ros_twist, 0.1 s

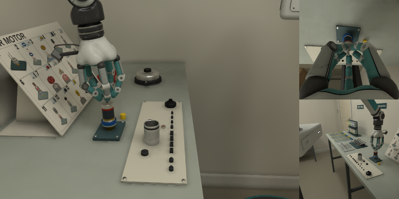R 549 379 967, -8 -8 -99, -45 -89 11, 21, tips 0 -19 147, 18 -5 147, 11 15 147, -11 15 147, -18 -6 147. Camera 161 889 1212, 42 -82 -39, -90 -44 -3

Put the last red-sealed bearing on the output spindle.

twist: {linear: {x: 0.002, y: 0.000, z: 0.074}, angular: {x: 0.19, y: -0.25, z: 0.00}}
gripper: {position: 0.021}
thumb: {thumb_x: 0.000, thumb_y: 0.000, thumb_z: 0.000}
index: {index_x: 0.000, index_y: 0.000, index_z: 0.000}
middle: {middle_x: 0.000, middle_y: 0.000, middle_z: 0.000}
ring: {ring_x: 0.000, ring_y: 0.000, ring_z: 0.000}
little: {little_x: 0.000, little_y: 0.000, little_z: 0.000}
